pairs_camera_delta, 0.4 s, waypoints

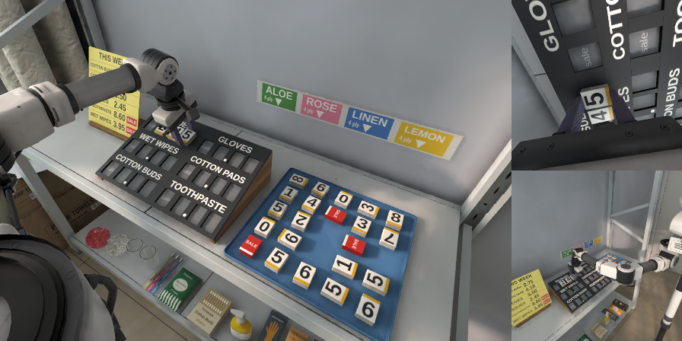R -200 -102 812, 5 55 83, -50 73 -46, 45. Base. Camera 567, 2 -75 -66

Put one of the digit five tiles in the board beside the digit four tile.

position x=+1 y=+3 z=+6 rotation rx=+0.3 ry=+3.5 rz=-2.7 grip=+10 | base forward=+0 left=+0 turn_left=+0.0
